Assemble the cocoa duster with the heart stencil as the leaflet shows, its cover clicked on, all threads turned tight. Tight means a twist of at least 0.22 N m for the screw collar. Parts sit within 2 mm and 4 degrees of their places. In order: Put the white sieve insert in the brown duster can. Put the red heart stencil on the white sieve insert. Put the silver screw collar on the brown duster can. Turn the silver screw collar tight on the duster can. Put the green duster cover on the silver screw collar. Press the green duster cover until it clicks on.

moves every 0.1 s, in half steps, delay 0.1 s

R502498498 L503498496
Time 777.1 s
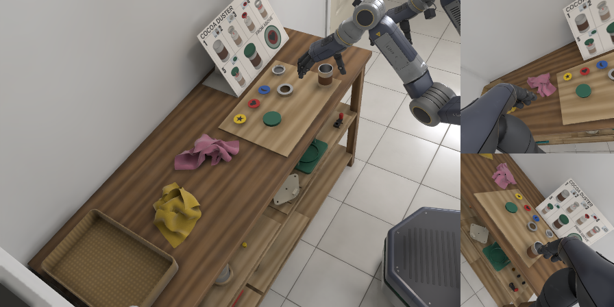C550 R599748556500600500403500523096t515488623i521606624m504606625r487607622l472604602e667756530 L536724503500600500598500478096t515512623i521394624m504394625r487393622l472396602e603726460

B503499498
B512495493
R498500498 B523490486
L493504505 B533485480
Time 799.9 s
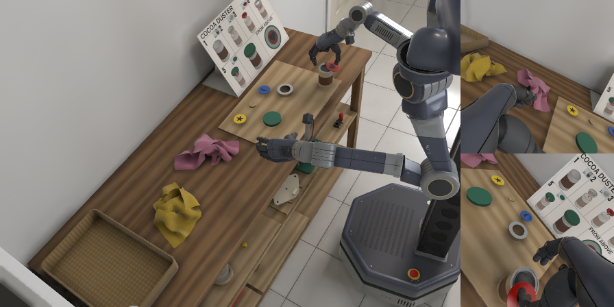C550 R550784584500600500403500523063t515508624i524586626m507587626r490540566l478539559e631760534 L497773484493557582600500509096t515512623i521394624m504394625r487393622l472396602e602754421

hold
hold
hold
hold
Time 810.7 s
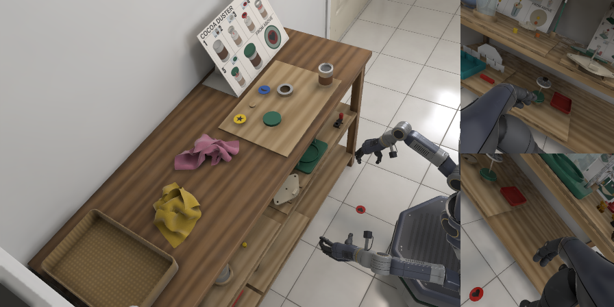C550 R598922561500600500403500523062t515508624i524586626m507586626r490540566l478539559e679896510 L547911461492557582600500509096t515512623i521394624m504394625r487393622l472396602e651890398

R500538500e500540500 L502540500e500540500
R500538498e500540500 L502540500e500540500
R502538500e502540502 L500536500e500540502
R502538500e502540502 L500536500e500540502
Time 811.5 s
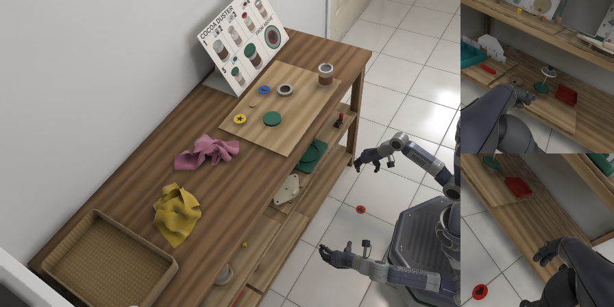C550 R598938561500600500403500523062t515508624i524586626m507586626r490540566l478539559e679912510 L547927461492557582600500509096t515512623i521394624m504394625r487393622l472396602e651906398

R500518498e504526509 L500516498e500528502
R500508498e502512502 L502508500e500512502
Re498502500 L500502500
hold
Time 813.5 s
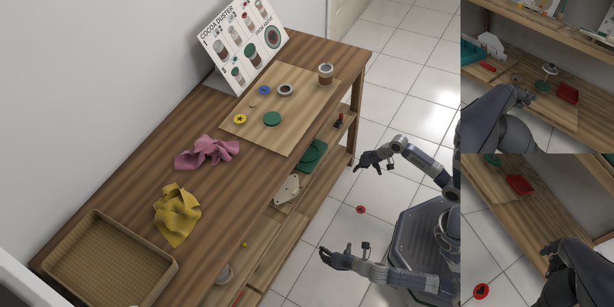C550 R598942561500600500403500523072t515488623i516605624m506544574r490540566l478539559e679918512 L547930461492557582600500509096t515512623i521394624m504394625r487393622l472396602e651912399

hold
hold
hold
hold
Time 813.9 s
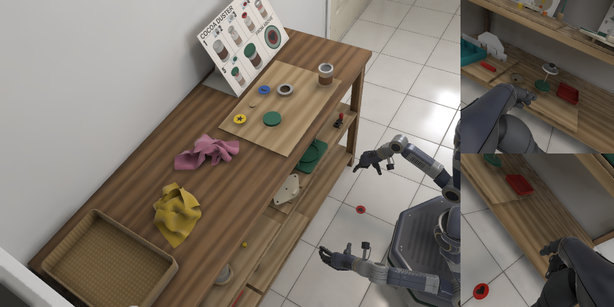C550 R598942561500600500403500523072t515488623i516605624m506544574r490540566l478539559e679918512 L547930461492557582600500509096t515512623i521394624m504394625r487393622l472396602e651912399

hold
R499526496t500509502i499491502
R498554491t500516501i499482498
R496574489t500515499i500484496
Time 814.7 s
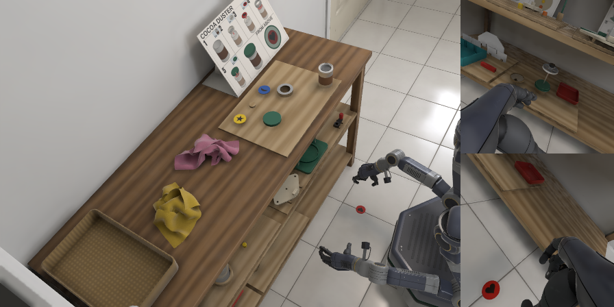C550 R597968557500600499403501522038t515509617i515582613m506544574r490540566l478539559e675915498 L547930461492557582600500509096t515512623i521394624m504394625r487393622l472396602e651912399

R494598487t500503499i500498499e500500502
R496598487t500506499i500495499m500500497r500500498l501500498 L502500500
R496596487t500500498i500501500m501500500r500500501l501500500
R496592489i500502500m500500501r500500501
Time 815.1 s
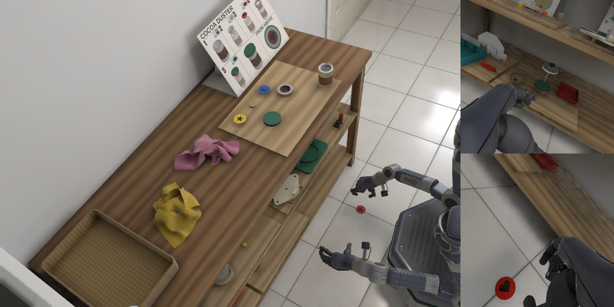C550 R596990554501600500403501522032t515514614i515579611m506544572r490540565l479539558e676916502 L547931461492557582600500509096t515512623i521394624m504394625r487393622l472396602e651912399

R495586493t500498498
R498570498t500500498
R502552500t500500499
R502526500e518500558
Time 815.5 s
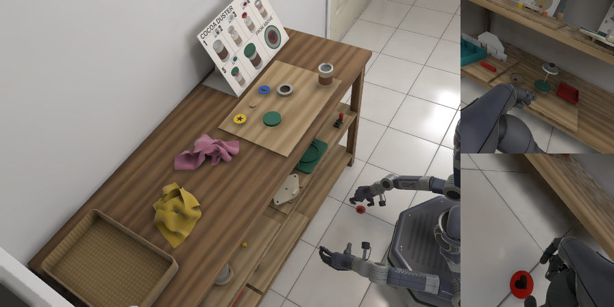C550 R596999553501600500403501522035t515513611i515581612m506544574r490540566l479539559e682918519 L547931461492557582600500509096t515512623i521394624m504394625r487393622l472396602e651912399

R500508500e508498524
Re501500506
hold
hold
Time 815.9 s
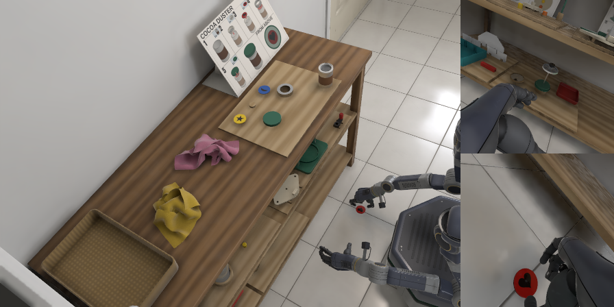C550 R596999553500600500403500523035t515512611i515581612m506544574r490540566l479539559e682918522 L547931461492557582600500509096t515512623i521394624m504394625r487393622l472396602e651912399

R500498500
hold
hold
R498498500
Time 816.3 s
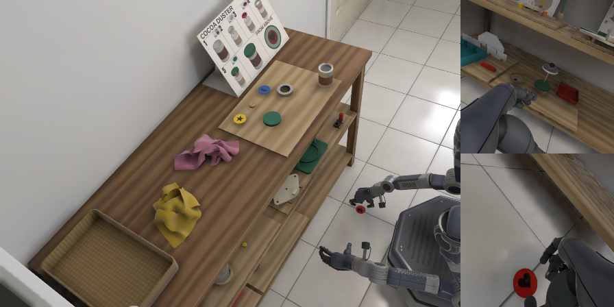C550 R596999553500600500403500523035t515512611i515581612m506544574r490540566l479539559e683918522 L547931461492557582600500509096t515512623i521394624m504394625r487393622l472396602e651912399

hold
hold
hold
R502512500
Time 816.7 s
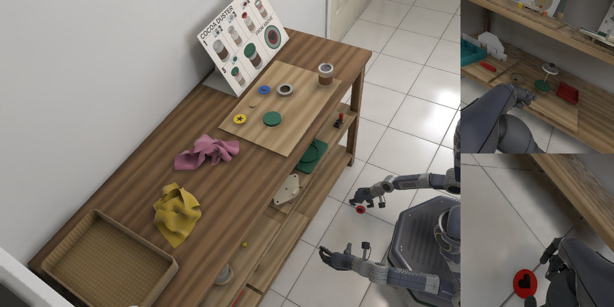C550 R595999553500600500403500523035t515512611i515581612m506544574r490540566l479539559e683918522 L547931461492557582600500509096t515512623i521394624m504394625r487393622l472396602e651912399

R502524500
R500526502
R500526502
R500526502
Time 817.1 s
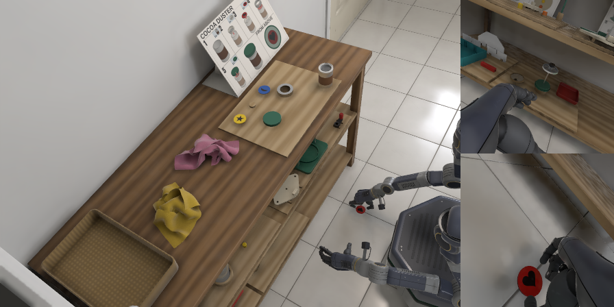C550 R595999553500600500403500522035t515512611i515581612m506544574r490540566l479539559e681917531 L547931461492557582600500509096t515512623i521394624m504394625r487393622l472396602e651912399

R500522502
R500512500
hold
hold
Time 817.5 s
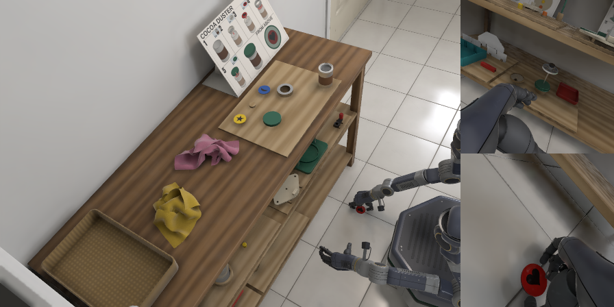C550 R595999553500600500403500522035t516512611i515581611m506544574r490540566l479539559e680916534 L547931461492557582600500509096t515512623i521394624m504394625r487393622l472396602e651912399

hold
R502508500t500504496i500497496
R502510500t500504500i500497500m500500499r500500499
R500512500t499506500i500495500m500500497r500500497l500500497
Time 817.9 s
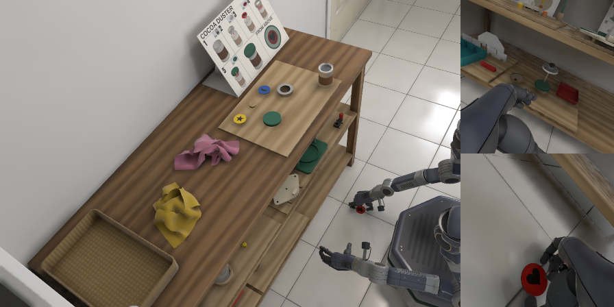C550 R595999553500600500403500523032t516514608i516579609m506544574r490540566l479539559e679916535 L547931461492557582600500509096t515512623i521394624m504394625r487393622l472396602e651912399

R502512498t500505500i501496499
Rt500506499m500500497r500500497
Rm500500497r500500497l500500498
Rt500505499i500498499m500500497r500500497l500501498
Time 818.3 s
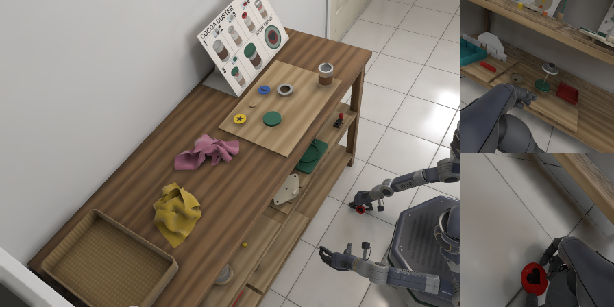C550 R595999554500600500403500523030t516515607i516576608m506544570r490540562l479539556e679916535 L547931461492557582600500509096t515512623i521394624m504394625r487393622l472396602e651912399

Rt500504499i500499499m500500497l500501498
Rt500505499i500498499r500501499
Rt499505499i500497500m500500498r500501499l500500499
Rr500501498l500501499
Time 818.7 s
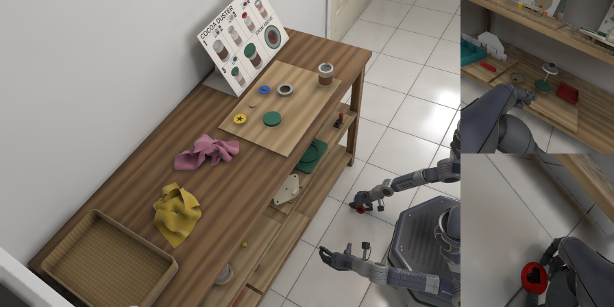C550 R595999554501600500403501523027t517517607i516575607m506544567r490540560l479540554e679916536 L547931461492557582600500509096t515512623i521394624m504394625r487393622l472396602e651912399

Rt500505499m500501498l500501498
Rr499501498
hold
hold
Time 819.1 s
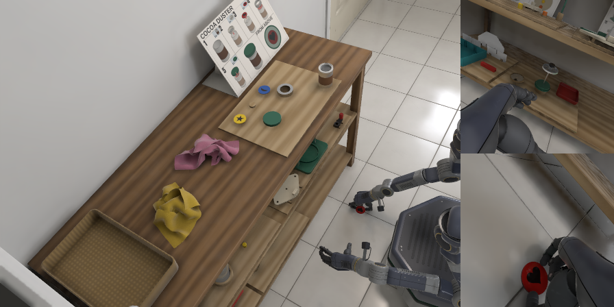C550 R595999554500600500403500523027t517517607i516575607m506545565r490541558l478541552e679916536 L547931461492557582600500509096t515512623i521394624m504394625r487393622l472396602e651912399

R501502496
R501494496
R501486496
R500480498
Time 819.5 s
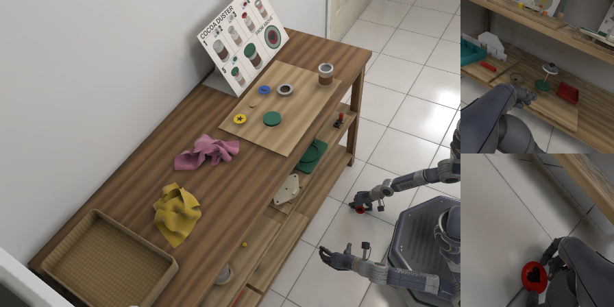C550 R595999553500600500403500523027t517519607i516576608m506545565r490542558l478541552e679916535 L547931461492557582600500510096t515512623i521394624m504394625r487393622l472396602e651912399

R500476500i501495498r500501500
R502474500e513502476
R502476498e511502476
R500478500
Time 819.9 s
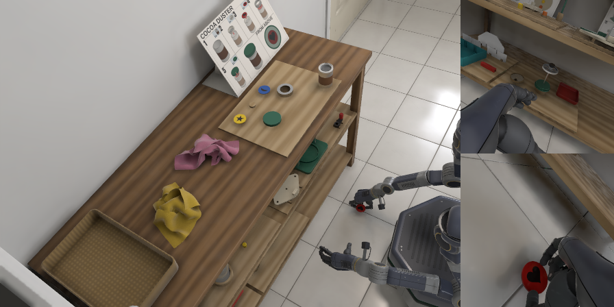C550 R595999553500600500403500522027t517519607i516576608m506545565r490542558l478541552e683917528 L547930461492557582600500509096t515512623i521394624m504394625r487393622l472396602e651912399

R498486500
R500494500
hold
hold
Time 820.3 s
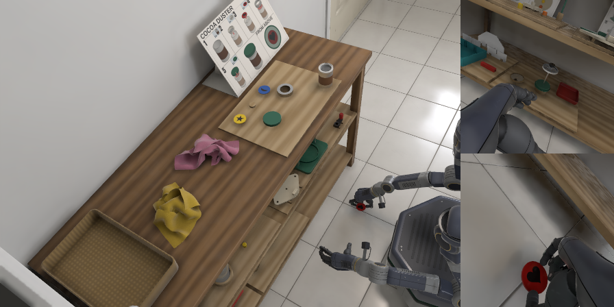C550 R595999553500600500403500522027t517519607i516576608m506545565r490542558l478541552e683917526 L547931461492557582600500509096t515512623i521394624m504394625r487393622l472396602e651912399

R502482498
R498458500
R493436503
R500428502
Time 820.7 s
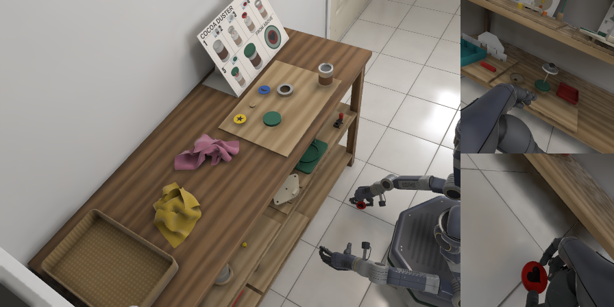C550 R595999553500600499403500523027t517519607i516576608m506545565r490542558l478541552e680918515 L547931461492557582600500509096t515512623i521394624m504394625r487393622l472396602e651912399

R506422501
R505412507
R506406511
R506404511e492494478
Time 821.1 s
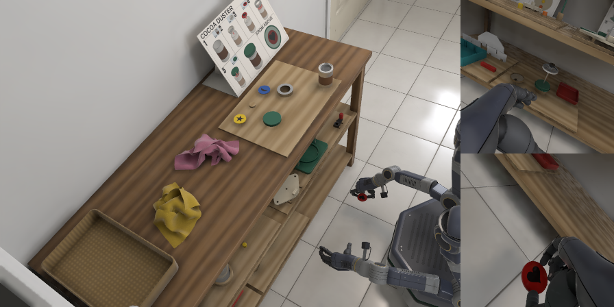C550 R596982555500600500403500523027t517519607i516576608m506545565r490542558l478541552e674914497 L547931461492557582600500509096t515512623i521394624m504394625r487393622l472396602e651912399

R506404513e494498491
R505406517e499502506
R507406518
R507408516
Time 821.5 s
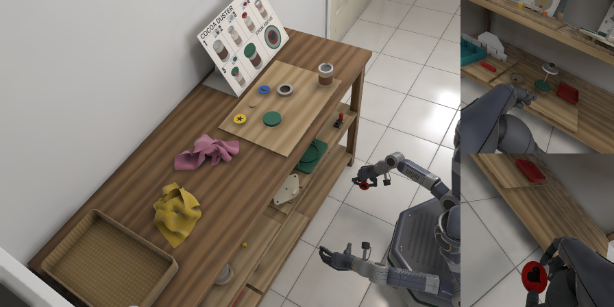C550 R597963558500600500403500523027t517519607i516576608m506545565r490542558l478541552e673914496 L547931461492557582600500509096t515512623i521394624m504394625r487393622l472396602e651912399

R505412515
R506418513
R506432511
R504448509
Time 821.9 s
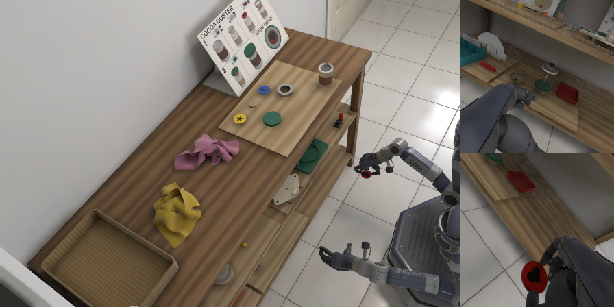C550 R598943561500600500403500523027t517519607i516576608m506545565r490542558l478541552e678917510 L547931461492557582600500509096t515512623i521394624m504394625r487393622l472396602e651912399

R503470505
hold
Rt499503499
hold
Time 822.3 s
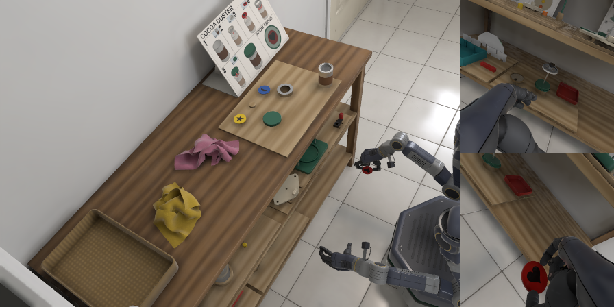C550 R599939562500600500403500523027t517519607i516576608m506545565r490542558l478541552e680918515 L547931461492557582600500509096t515512623i521394624m504394625r487393622l472396602e651912399

hold
hold
R500498500 L500498500
R500494500e501494504 L500494500
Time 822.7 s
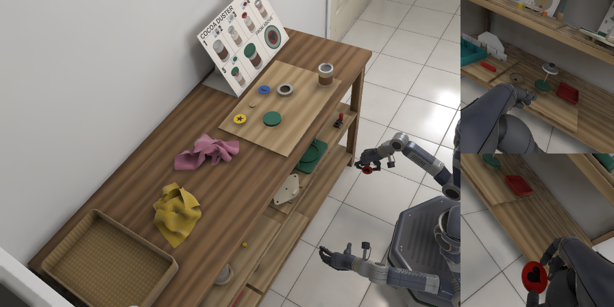C550 R599939562500600500403500523027t516519607i516576608m506545565r490542558l478541552e680918515 L547931461492557582600500509096t515512623i521394624m504394625r487393622l472396602e651912399

R500486500e502486502 L500486500e500486500
R500478500e500478500 L500478500e500478498
R500472500e500472498 L502472500e500472498
R502464500e500464498 L502464500e500464500
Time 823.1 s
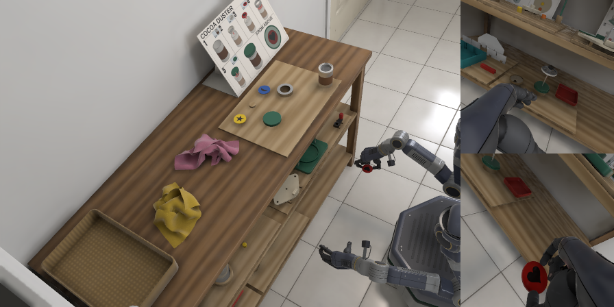C550 R599936562500600500403500523027t516519607i516576608m506545565r490542558l478541552e681915516 L547927461492557582600500510096t515512623i521394624m504394625r487393622l472396602e651909399

R502458500e500460502 L500456498e500460500
R500452500e504460509 L500452498e500460502
R500448500e505460515 L502450500e499462504
R500454500e502460509 L500454500e500460502
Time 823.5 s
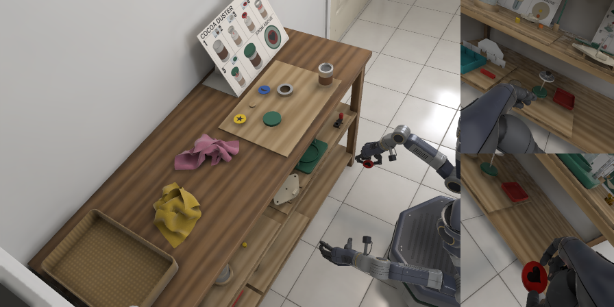C550 R599924562500600500403500523027t516519607i516576608m506545565r490542558l478541552e681905518 L547916461492557582600500510096t515512623i521394624m504394625r487393622l472396602e651899399

R500458498e502460502 L500456500e500460502
R500460500e502460500 L500458500e500460500
R502458500e500460502 L502458500e500460500
R500460498e500460498 L502462500e500460500
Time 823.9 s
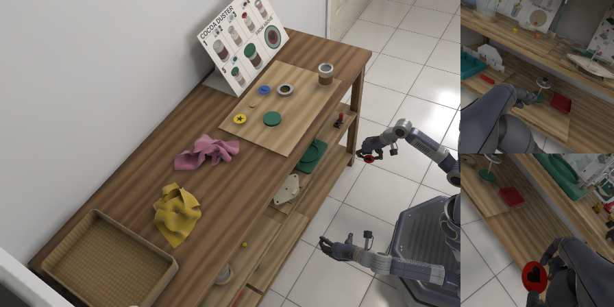C550 R599915562500600500403500523027t516519607i516576608m506545565r490542558l478541552e681896518 L547907461492557582600500509096t515512623i521394624m504394625r487393622l472396602e651890399

R500460500e500460500 L500460500e500460500
R500462500e498460498 L500460500e500460500
R502458500e500460500 L502458500e500460500
R502458500e500460500 L502458498e500460500
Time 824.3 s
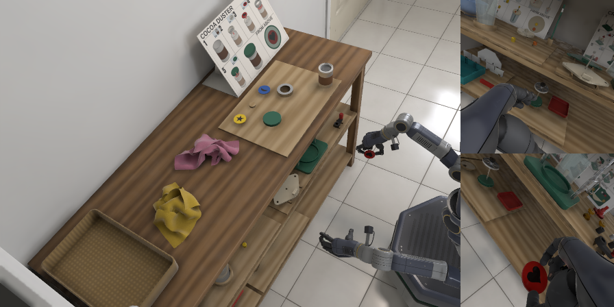C550 R599906562500600500403500523027t516519607i516576608m506545565r490542558l478541552e681887518 L547898461492557582600500509096t515512623i521394624m504394625r487393622l472396602e651881399

R500460500e500460500 L500460498e500460500
R500458498e502460502 L500458500e500460502
R502458500e502460502 L500458500e500460500
R502460500e500460500 L502460500e500460500
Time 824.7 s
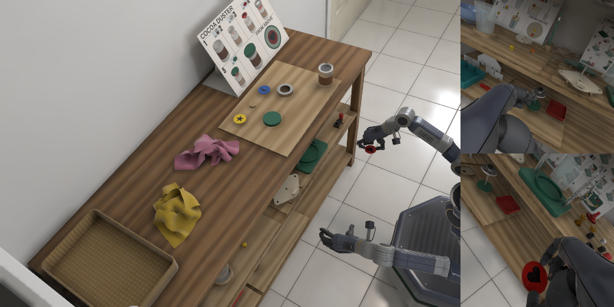C550 R599897562500600500403500523027t516519607i516576608m506545565r490542558l478541552e681878518 L547889461492557582600500509096t515512623i521394624m504394625r487393622l472396602e651872399

R500462498e498460498 L502462500e500460500
R500462500e498460498 L500462500e500460500
R500458500e500460502 L500458500e500460500
R502458500e500460500 L502458500e500460500
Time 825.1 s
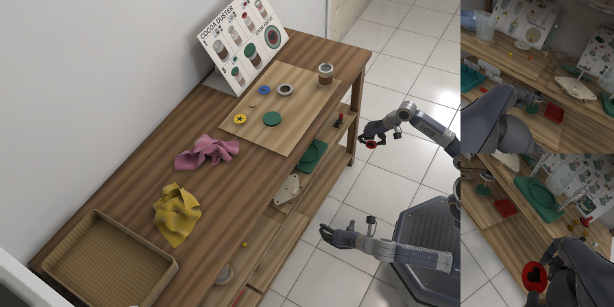C550 R598889562500600500403500523027t516519607i516576608m506545565r490542558l478541552e681869518 L547880461492557582600500510096t515512623i521394624m504394625r487393622l472396602e651863399

R502458500e502460502 L502458500e500460500
R500460500e500460500 L500460498e500460500
R500460500e500460498 L500460498e500460500
R500460498e500460498 L502458500e500460500
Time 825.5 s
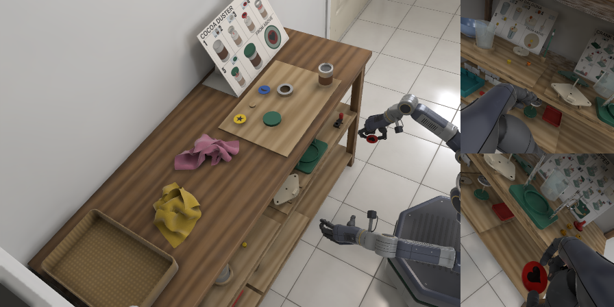C550 R598880562500600500403500523027t516519607i516576608m506545565r490542558l478541552e681860518 L547871461492557582600500509096t515512623i521394624m504394625r487393622l472396602e651854399

R502460500e500460500 L502458500e500460500
R502458498e502460502 L502458500e500460500
R502460500e500460500 L500460500e500460500
R502458500e500460500 L500458500e500460500
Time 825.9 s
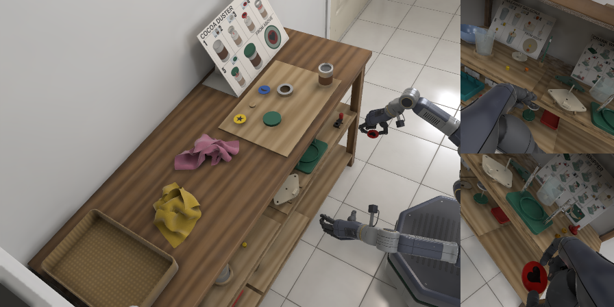C550 R599872562500600500403500523027t516519607i516576608m506545565r490542558l478541552e681853518 L547863461492557582600500509096t515512623i521394624m504394625r487393622l472396602e651848399

R500458498e500460502 L500458498e500460502
R502460500e500460500 L502460498e500460500
R500462500e500460500 L502460500e500460500
R500464500e499460496 L502464500e500460500
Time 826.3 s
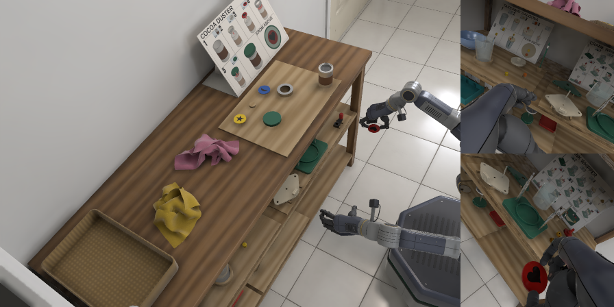C550 R598862562500600500403500523027t516519607i516576608m506545565r490542558l478541552e681842518 L547854461492557582600500509096t515512623i521394624m504394625r487393622l472396602e651836399

R502468498e494460487 L500468500e500460498
R502476500e495466485 L500476500e500466498
R500484500e497480493 L502484500e500478498
R502492498 L502492498
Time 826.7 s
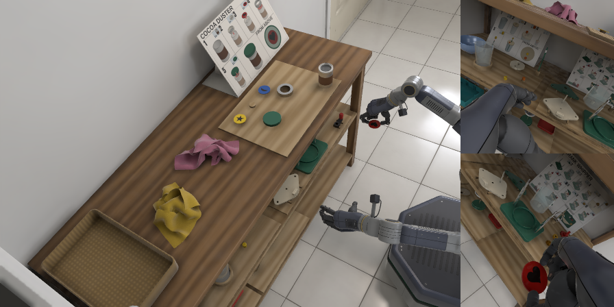C550 R598857562500600500403500523027t516519607i516576608m506545565r490542558l478541552e681836516 L546849461492557582600500509096t515512623i521394624m504394625r487393622l472396602e651830399

hold
R502496500
hold
hold
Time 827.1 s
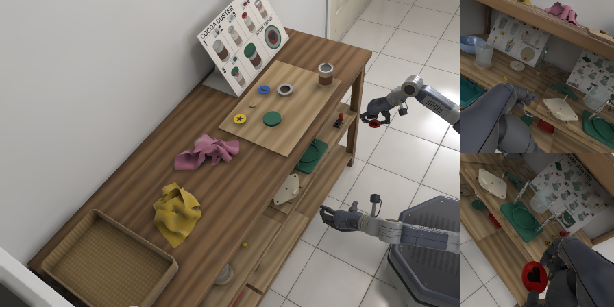C550 R599857562500600500403500523027t516519607i516576608m506545565r490542558l478541552e681835516 L547848461492557582600500509096t515512623i521394624m504394625r487393622l472396602e651829398

hold
R500496498 L502496500
R500490500e500490500 L502488500e500490502
R502482500e500480498 L502480500e500480502
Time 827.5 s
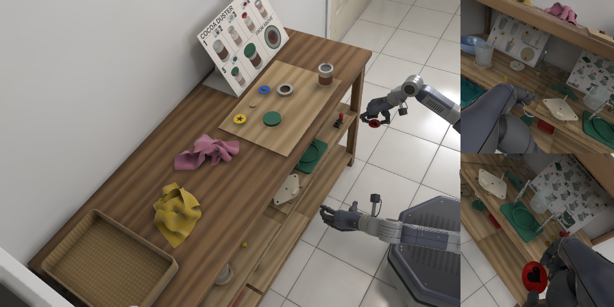C550 R598856562500600500403500523027t516519607i516576608m506545565r490542558l478541552e681835516 L547848461492557582600500509096t515512623i521394624m504394625r487393622l472396602e651829398

R502474500e498472498 L500474500e500474500
R502466498e500466500 L500468500e500468500
R502458500e502462502 L502458500e500462500
R500452500e504460511 L502450500e500460502
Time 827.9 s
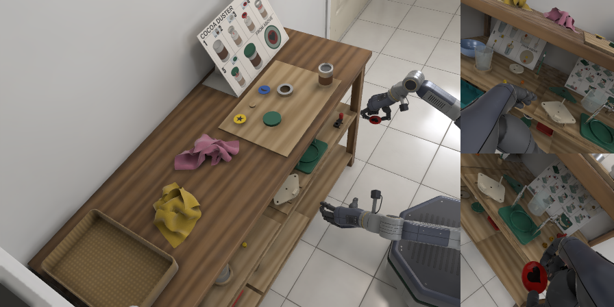C550 R599850562500600500403500523027t516519607i516576608m506545565r490542558l478541552e681830516 L546841461492557582600500510096t515512623i521394624m504394625r487393622l472396602e651824399

R502448500e505460515 L502448498e499460504
R502450498e504460511 L500452498e499460504
R502458500e502460502 L500458500e500460502
R500460500e500460500 L502460500e500460500
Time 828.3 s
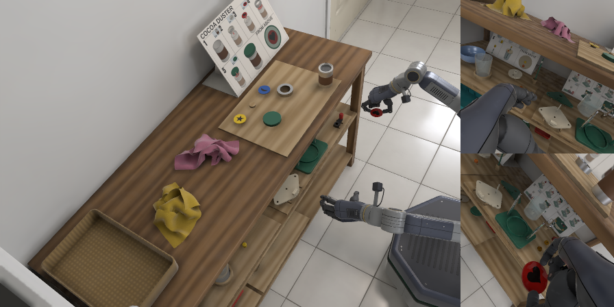C550 R599838562500600500403500523027t516519607i516576608m506545565r490542558l478541552e681818518 L546830461492557582600500510096t515512623i521394624m504394625r487393622l472396602e651813399

R500460498e500460502 L502458500e500460500
R502458498e502460502 L502456498e500460500
R502460500e500460500 L502460500e500460500
R502458500e500460502 L502458500e500460500
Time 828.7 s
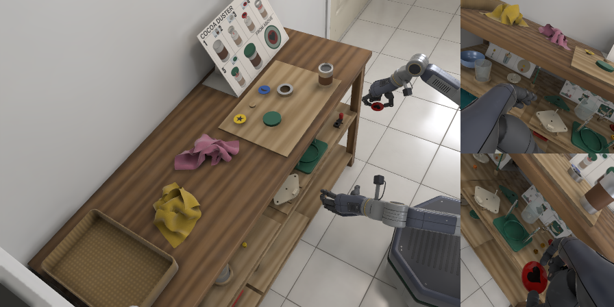C550 R599829562500600500403500523027t516519607i516576608m506545565r490542558l478541552e681810518 L547821461492557582600500510096t515512623i521394624m504394625r487393622l472396602e651804399

R502458500e500460502 L502460500e500460500
R502460500e500460500 L500460498e500460500
R500462498t501503500e498460498 L500462498e500460500
R500458498e500460502 L502458500e500460502
